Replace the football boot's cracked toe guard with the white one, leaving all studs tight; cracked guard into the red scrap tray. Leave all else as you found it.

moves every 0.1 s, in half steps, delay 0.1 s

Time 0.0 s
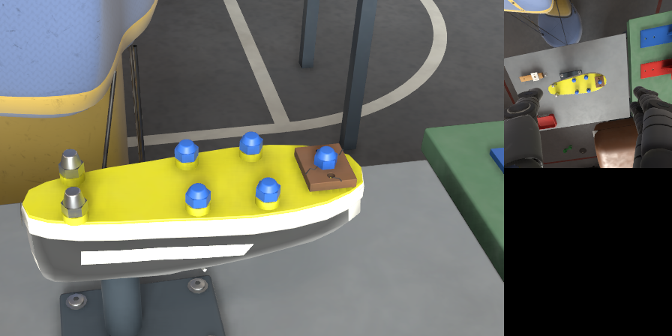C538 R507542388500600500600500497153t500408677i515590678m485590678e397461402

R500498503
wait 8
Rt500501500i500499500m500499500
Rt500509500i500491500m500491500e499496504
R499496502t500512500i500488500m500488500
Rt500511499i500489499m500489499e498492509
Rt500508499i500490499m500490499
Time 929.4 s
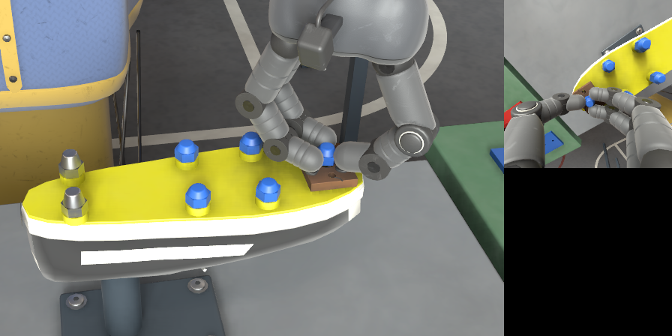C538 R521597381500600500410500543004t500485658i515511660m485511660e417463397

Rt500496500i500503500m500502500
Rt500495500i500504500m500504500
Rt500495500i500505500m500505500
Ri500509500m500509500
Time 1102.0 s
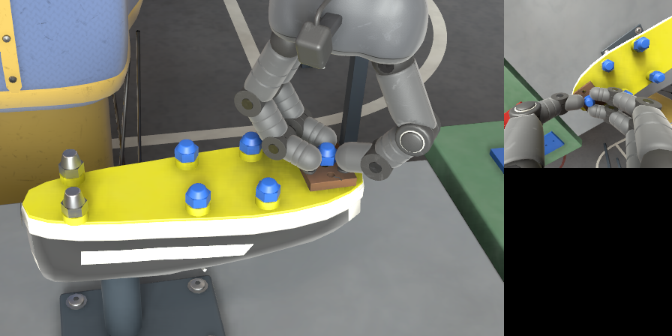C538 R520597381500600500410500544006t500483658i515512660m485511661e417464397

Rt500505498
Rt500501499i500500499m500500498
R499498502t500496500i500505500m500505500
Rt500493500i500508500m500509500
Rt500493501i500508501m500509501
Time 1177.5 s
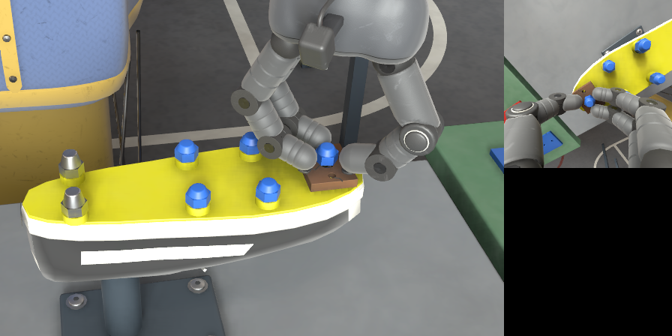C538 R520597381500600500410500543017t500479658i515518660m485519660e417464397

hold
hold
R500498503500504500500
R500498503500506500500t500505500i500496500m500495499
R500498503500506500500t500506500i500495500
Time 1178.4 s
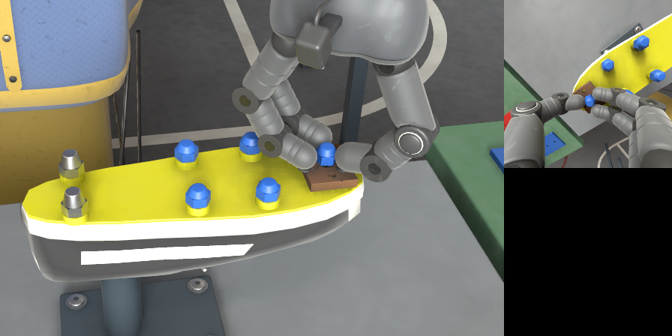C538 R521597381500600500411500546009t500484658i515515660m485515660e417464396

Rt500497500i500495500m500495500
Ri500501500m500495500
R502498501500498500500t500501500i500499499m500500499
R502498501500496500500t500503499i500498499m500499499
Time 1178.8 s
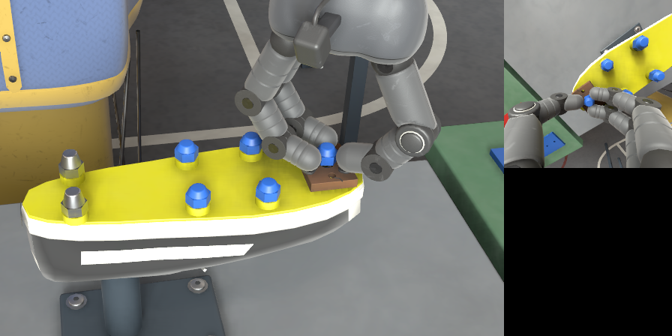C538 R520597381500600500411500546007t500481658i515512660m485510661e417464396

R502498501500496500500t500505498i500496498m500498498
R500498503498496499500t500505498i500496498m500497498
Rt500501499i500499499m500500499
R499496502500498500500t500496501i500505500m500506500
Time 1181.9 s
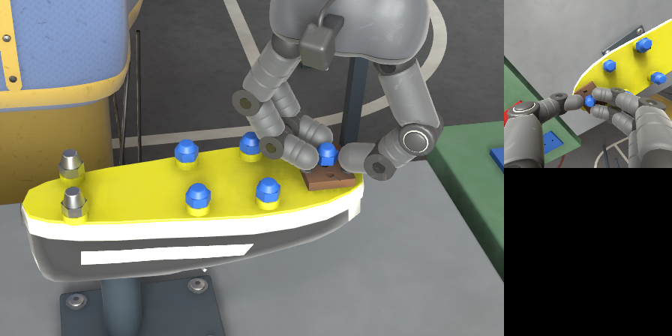C538 R521597381500600500410500543017t500479658i515519660m485518660e417463397

Ri500501500
hold
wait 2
R499498502500502500500
R499498502500506500500t500505500i500496500m500496500
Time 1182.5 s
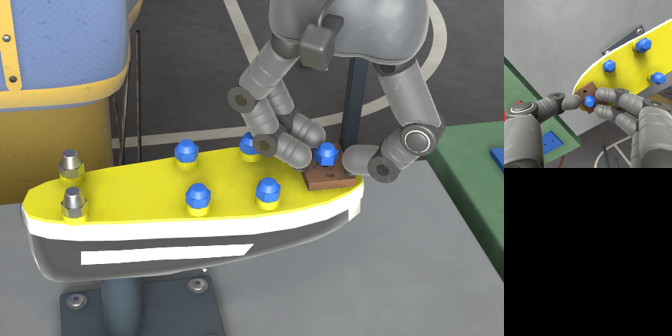C538 R521597381500600500410500543021t500478659i515521660m485521660e417463397

R499498502500506500500t500506500m500495500
Ri500495500m500495500
Rt500503500i500495500m500495500
Rt500503500i500495500m500495500
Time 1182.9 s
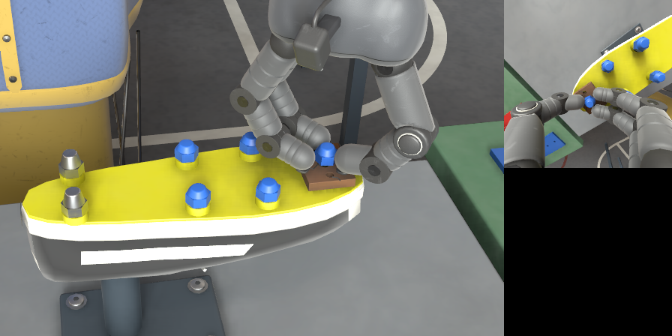C538 R520597380500600500411500546011t500483659i515516660m485516660e417464396

Rt500498500i500495500m500495500
Ri500495501m500495500
Ri500495501m500494500
Ri500499500
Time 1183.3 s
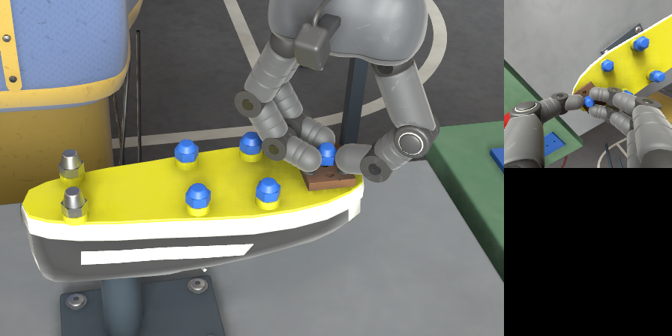C538 R520597381500600500411500546007t500482659i515511660m485512661e417464396

R502498501500496500500t500503499i500500499m500499499
Rt500505498i500499498m500498497
R502500501500496500500t500505498i500498498
Rt500501499i500500499m500500498
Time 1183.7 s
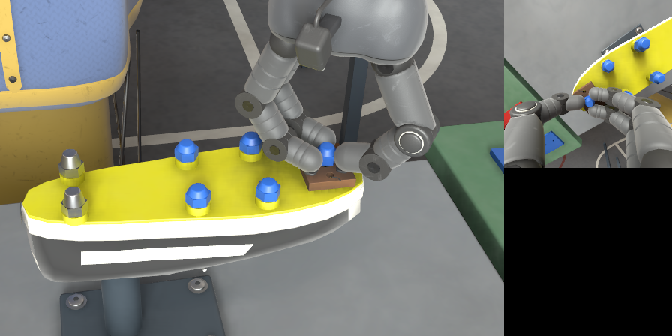C538 R520597381500600500410500544004t500484658i515510660m485511660e417464396

Rt500497500i500506500m500505500
Rt500494501i500510500m500508500
Rt500494501i500510500m500508500
Ri500506500m500506500
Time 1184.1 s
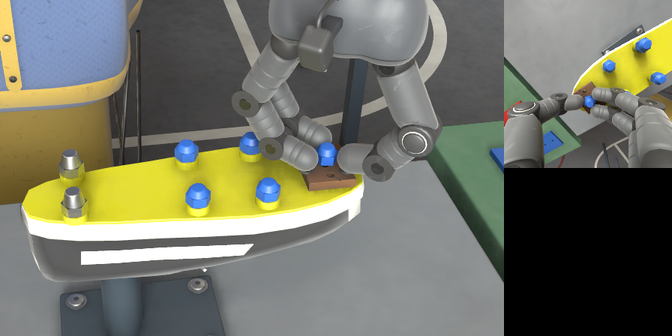C538 R521597381500600500410500543017t500479659i515519660m485518660e417464396

Rm500503500
Rm500501500
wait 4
R500496503500504500500t500505500i500496500m500496500
Ri500495500m500495500
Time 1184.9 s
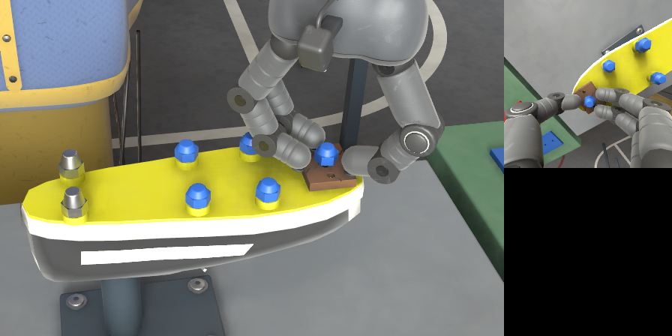C538 R521597381500600500410500543021t500478659i515521660m485521660e417464396

Rt500505500
Rt500504500i500495500m500495500
Rt500503500i500495500m500495500
Rt500503500i500495500m500495500
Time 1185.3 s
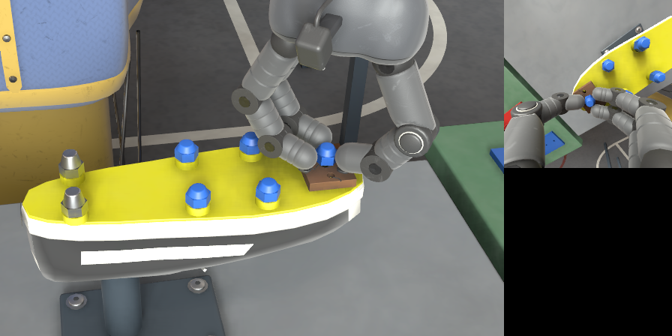C538 R521597381500600500411500545009t500484659i515515660m485515660e417464396

Rt500498500i500495500m500495500
Ri500501500m500495500
Ri500501500m500495500
R500498500498498499500t500503499i500499499m500499499
Rt500505498i500496499m500498498
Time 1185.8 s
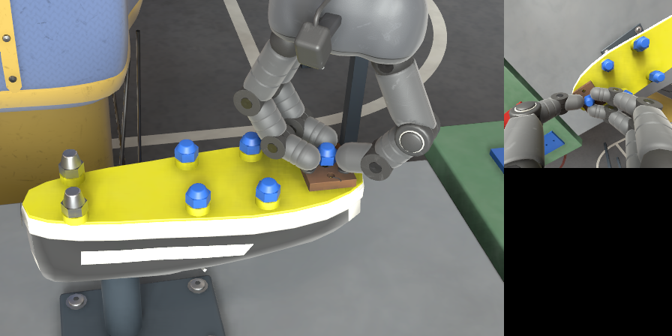C538 R520597381500600500410500545007t500482659i515513660m485510661e416464396

R499498502500496500500t500505497i500496498
Rt500502498i500500499m500500498
Rt500497500i500505500m500506500
Rt500494501i500509501m500509500
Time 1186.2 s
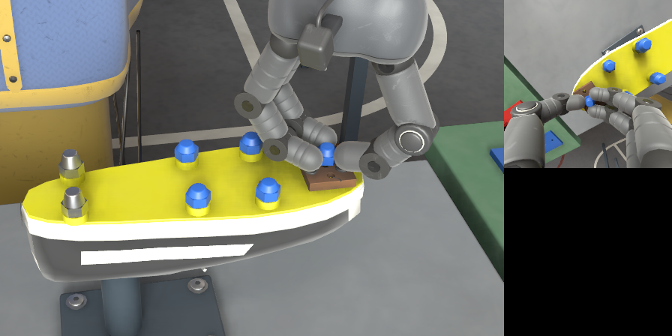C538 R521597381500600500410500543005t500484658i515512659m485511660e416463396

Rt500494501i500509501m500509501
R500498503m500506500
Ri500502500
Rm500501500
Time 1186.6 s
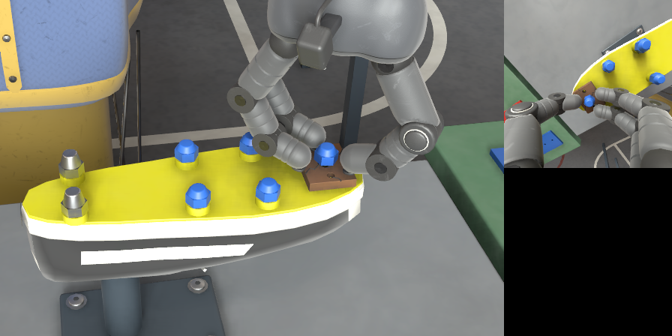C538 R521597381500600500410500543020t500478659i515521660m485521660e416463396

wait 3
R499498502500504500500
R500498500500506500500t500505500i500495500m500496500
Rt500506500m500495500
R500498503500502500500i500495500m500495500
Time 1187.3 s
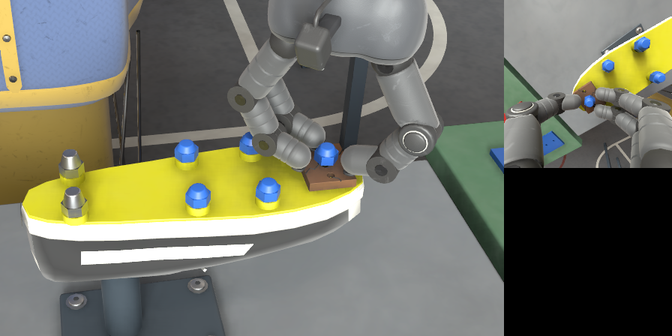C538 R521597380500600500411500545019t500479659i515520660m485520660e416464396

Rt500504500i500495500m500495500
Rt500503500i500495500m500495500
Rt500500499i500495500m500495500
Rt500498500i500495500m500495500
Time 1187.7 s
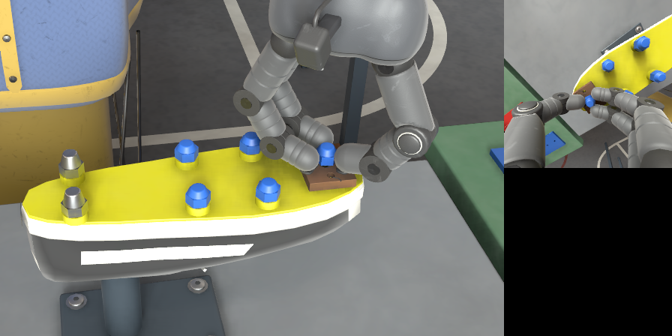C538 R521597381500600500411500546007t500484659i515513660m485514660e416464396

Ri500500499m500494499
Rt500501499i500499499m500499499
R502498501499496502500t500503498i500498498m500498498
Rt500505497i500496498m500497497
R502498501500496500500t500503499i500497499m500497499
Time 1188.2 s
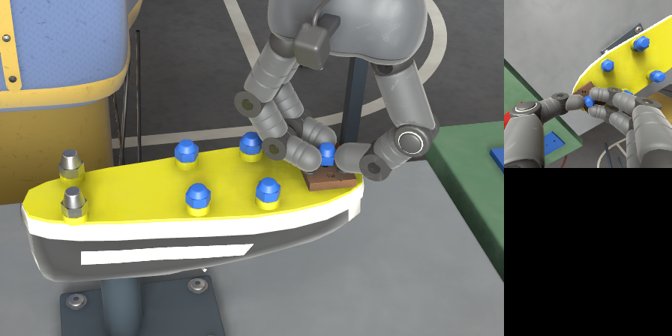C538 R520597381500600500411500545006t500484658i515511660m485511660e417464396

Rt500500501i500499500m500499500
R499496502t500498501i500501501m500501501
Rt500496500i500503500m500502500
Rt500495500i500504500m500504500
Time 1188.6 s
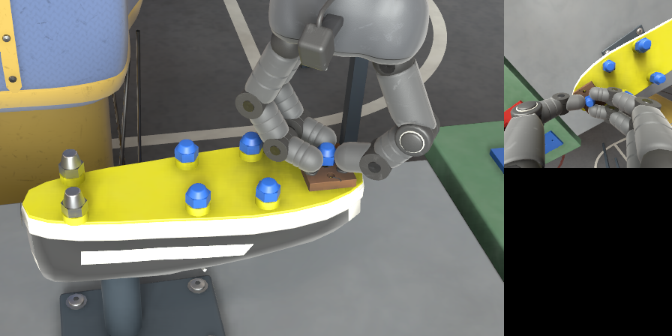C538 R521597381500600500410500543006t500483659i515512661m485512661e417463397

Rt500495500i500505500m500505500
Rt500496500i500508500m500509500
Rt500498500i500506500
Rm500504500
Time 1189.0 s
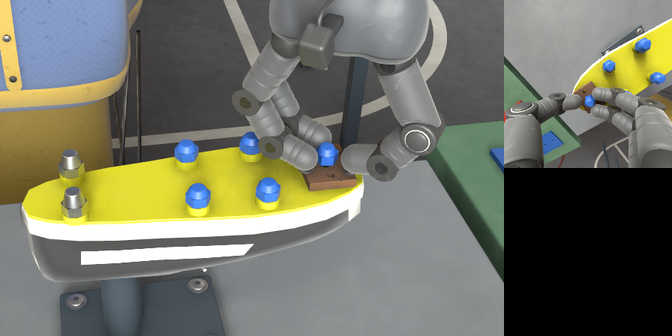C538 R521597381500600500410500543017t500478659i515517661m485517661e417463397

Rm500501499
Rm500499499
Rt500501500
R500498503500502500500
R500498503500504500500t500505500i500495499m500496500
R499500502500504500500t500505500m500495500
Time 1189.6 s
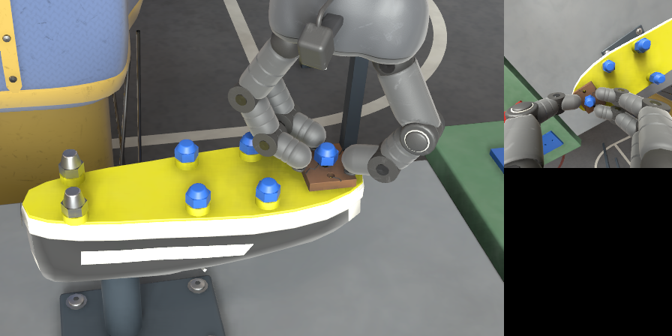C538 R521597381500600500410500544020t500478659i515521661m485521660e417464396

Ri500495500m500495500
R500498503t500503500i500495500m500495500
Rt500503500i500495500m500495500
Rt500503500i500495500m500495500
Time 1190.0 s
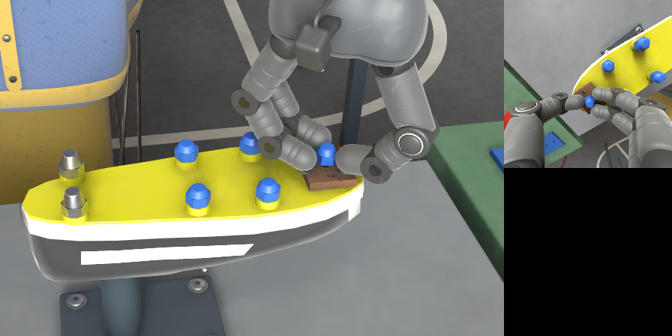C538 R521597381500600500411500545010t500483659i515515660m485515660e417464396

Rt500499500i500495500m500495500
Ri500500499m500495500
Rt500501499i500499499m500499499
R500498500498498499500t500504499i500498499m500499499
R500498500498496499500t500505498i500496499m500498498
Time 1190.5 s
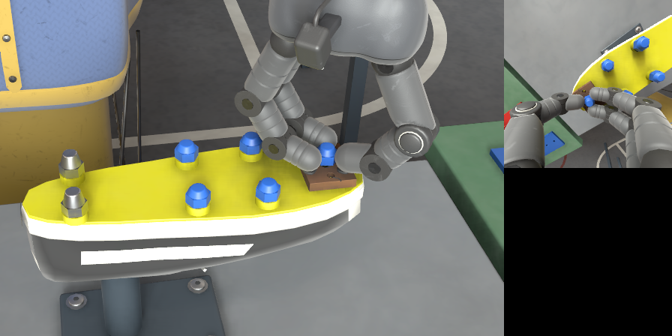C538 R521597381500600500411500545006t500484659i515512660m485511661e416464396

R499498502500496500500t500503499i500498499m500498499
Rt500500499i500500499m500499500
Rt500498500i500502500m500501500
Rt500497500i500503500m500502500
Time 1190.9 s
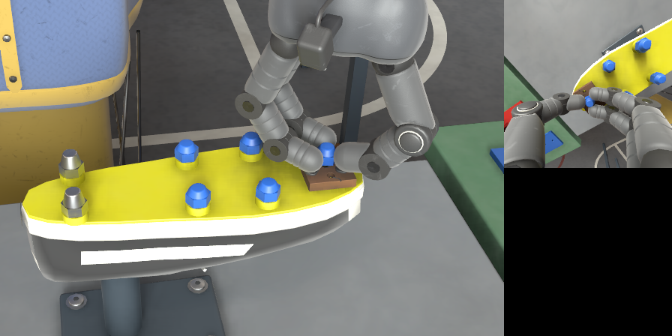C538 R521597381500600500410500543006t500483659i515512660m485512660e416464396

Rt500496500i500504500m500504500
Rt500495500i500505500m500505500
Rt500496500i500507500m500509500
R500498503
Rm500504500
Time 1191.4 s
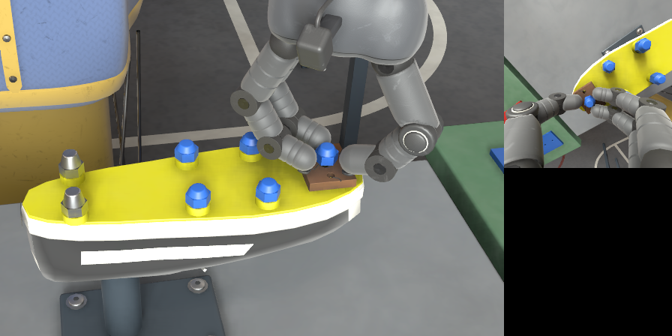C538 R520597380500600500410500543018t500478659i515518660m485519660e416464396

hold
hold
R500498503500502500500
R500498503500504500500t500506500i500496500m500495500
R500498503500504500500i500495500
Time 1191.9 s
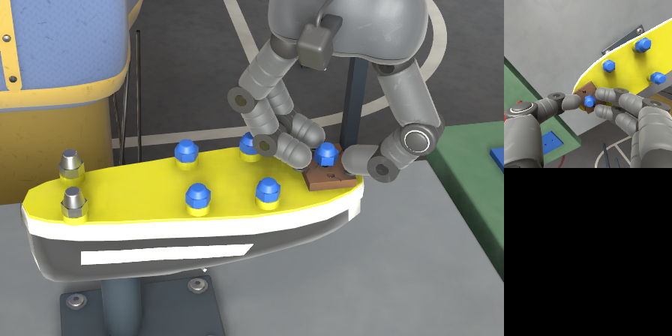C538 R521597381500600500410500544021t500478659i515521660m485521660e416464396

Rt500506500i500495500m500495500
Rt500504500i500495500m500495500
Ri500495500m500495500
Rt500498500i500495500m500495500
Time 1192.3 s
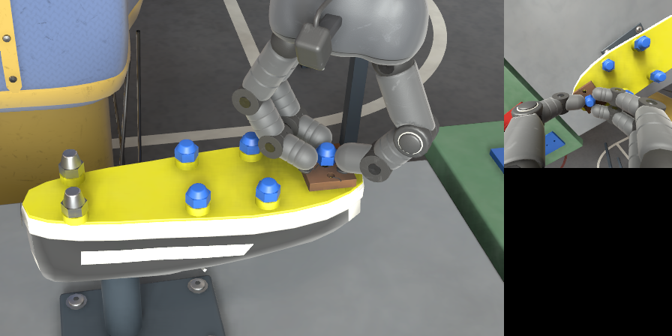C538 R521597381500600500411500545009t500484659i515515660m485515660e416464396

Ri500499500m500494500
Ri500501500m500494500
Rt500502499i500499499m500499499
R502498501500498500500t500504498i500497499m500499498
R502498501500496500500t500506497i500495498m500498497
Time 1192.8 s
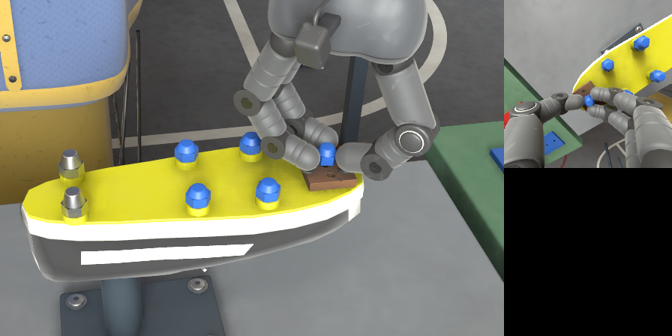C538 R521597381500600500411500545006t500483659i515513660m485510661e416464396

R500498500500496500500t500503499i500497499m500498499
Rt500499500i500499500m500499500
Rt500497501i500502500m500501501
Rt500496500i500503500m500502500
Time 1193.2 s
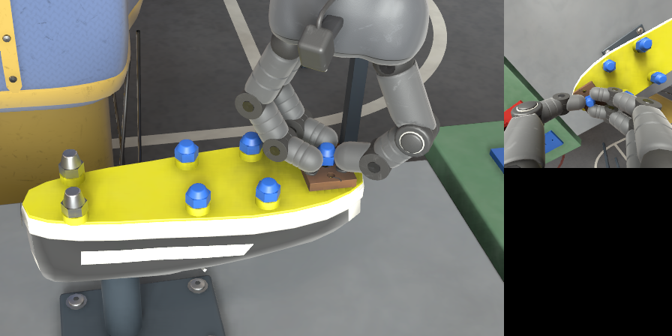C538 R521597381500600500410500543005t500484658i515512660m485511661e416464396

R500498503t500496500i500505500m500504500
Rt500495500i500505500m500505500
Ri500506500m500510500
Rt500498500m500507499
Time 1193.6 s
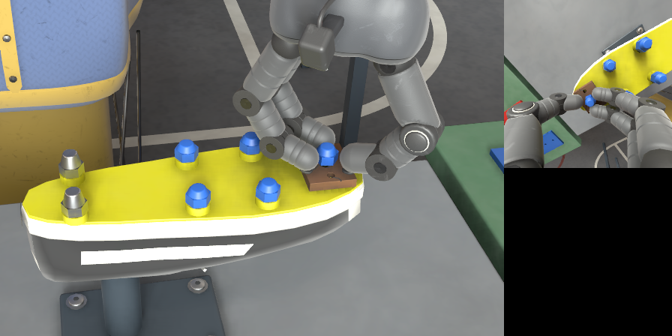C538 R521597381500600500410500543013t500480658i515516660m485514661e417464396

hold
Rm500501500
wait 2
R499498502499502502500
R497498500499504502500t500505500i500496500m500496500
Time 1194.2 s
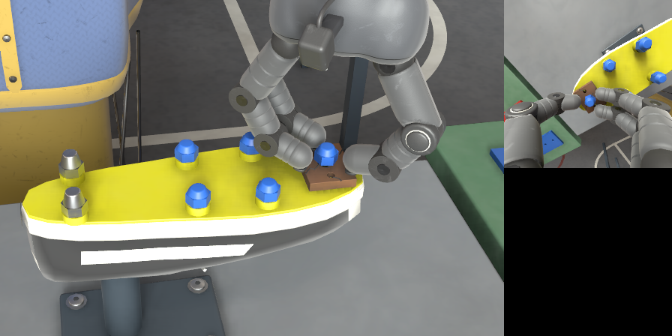C538 R521597381500600500410500543021t500478658i515520660m485521660e416464396

R499498502500504500500i500495500m500495500
Rt500505500i500495500m500495500
Rt500503500i500495500m500495500
Rt500503500i500495500m500495500
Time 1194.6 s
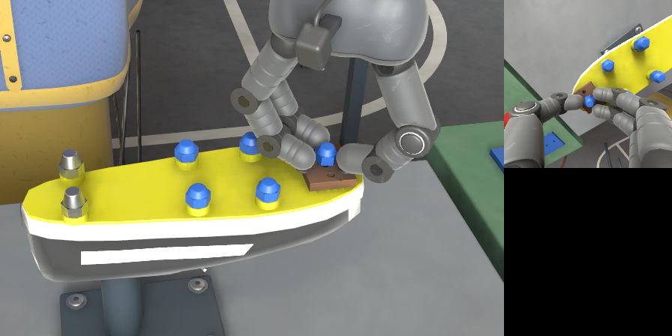C538 R520597381500600500411500545012t500482658i515516660m485517660e417464396

Rt500503500i500495500m500495500
Rt500498500i500495500m500494500
Ri500498500m500494500
Rt500501499i500499499m500499499
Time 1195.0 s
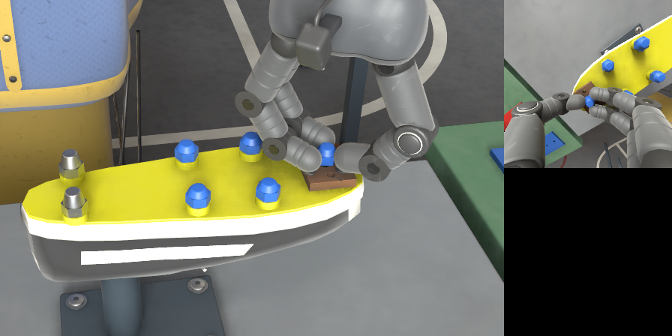C538 R520597381500600500411500545006t500483659i515511661m485512661e417464396

R502498501498498499500t500504499i500498499m500498498
R502498501500496500500t500506498i500497498m500497497
R499498502500496500500t500503498i500498498m500497498
R499498502t500500499i500499500m500499500
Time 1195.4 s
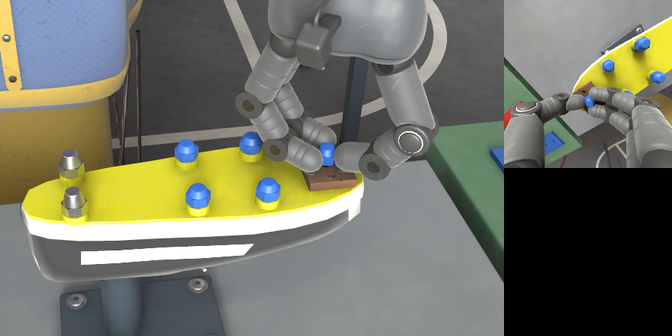C538 R521597381500600500410500543004t500485658i515511660m485511660e416464396

Rt500498500i500501500m500501500
Rt500496501i500503501m500503501
Rt500496500i500504500m500504500
Rt500495500i500505500m500505500
Rt500496500i500508500m500509500
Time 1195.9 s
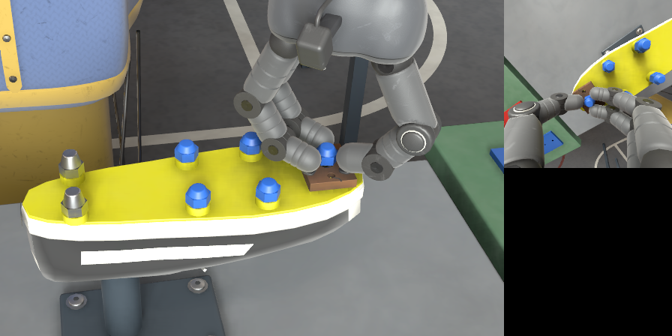C538 R520597381500600500410500543011t500480658i515513660m485514661e416464396

Rt500498500m500507499
Rm500504499
hold
hold
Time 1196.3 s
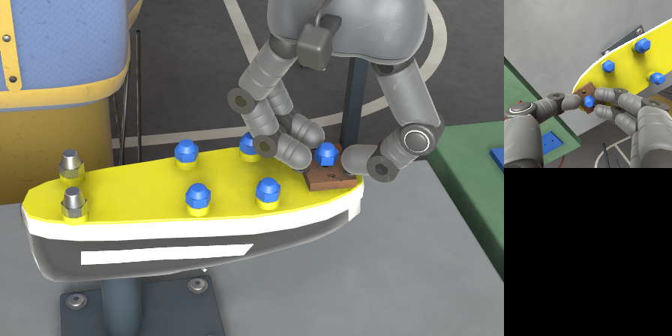C538 R520597381500600500410500543021t500477658i515520661m485521660e416464396

R500498503500502500500
R502498501500504500500t500506500i500495499m500496500
R502498501500504500500i500494499m500495500
R500498503t500506500
Ri500495500m500495500
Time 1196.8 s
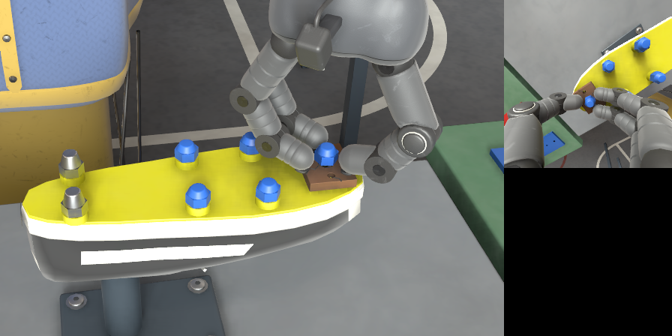C538 R521597380500600500411500545014t500482658i515517660m485518660e416464396

Rt500503500i500495500m500495500
Rt500498500m500495500
Ri500495500m500495500
Ri500501500m500495500
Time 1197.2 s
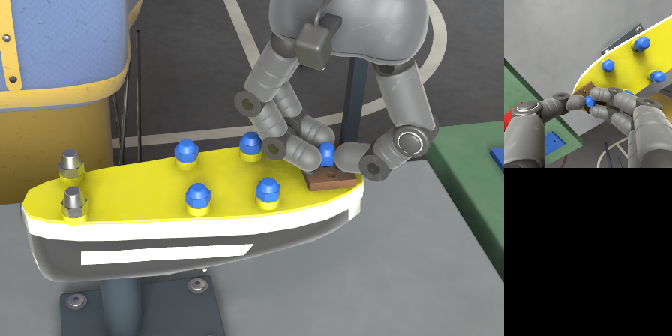C538 R520597381500600500411500545007t500482659i515511660m485512660e416464396

Ri500501500m500495500
R502498501500498500500t500502499i500499499m500499499
R502498501500496500500t500504499i500496499m500498498
R502498501500496500500t500504498i500496498
Rt500501499i500499499m500500498
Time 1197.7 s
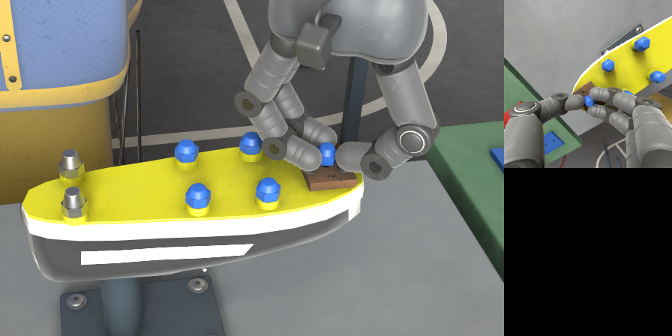C538 R521597381500600500410500544005t500484658i515511660m485511660e416464396

Rt500497500i500505499m500506499
Rt500494501i500509500m500509500
Rt500494501i500509500m500509500
hold
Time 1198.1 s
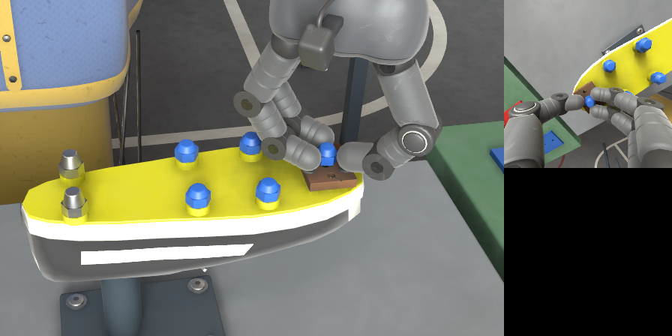C538 R521597381500600500410500543011t500482658i515515659m485516660e417464396

Rm500502500
hold
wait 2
R499498502500502500500
R498498503500504500500t500505500i500496500m500496500
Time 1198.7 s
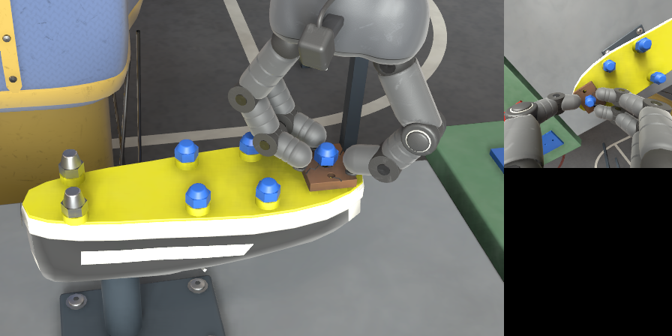C538 R521597381500600500410500543021t500478659i515521660m485521660e417464396

R498498503500504500500t500506500
Ri500495500m500495500
Rt500504500i500495500m500495500
Rt500499500i500495500m500495500
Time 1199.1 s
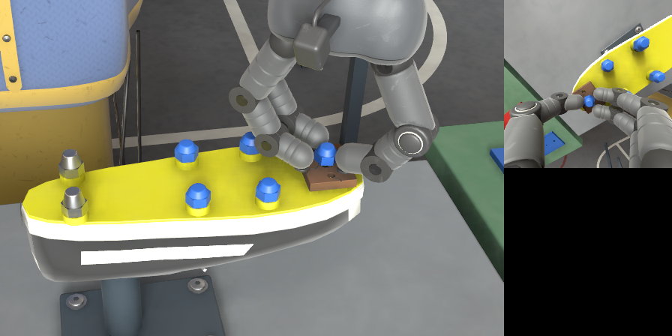C538 R520597381500600500411500545011t500483659i515517660m485516660e416464396

Rt500498500i500495500m500495500
Ri500495500m500495500
Ri500495500m500495500
Ri500500501m500495500
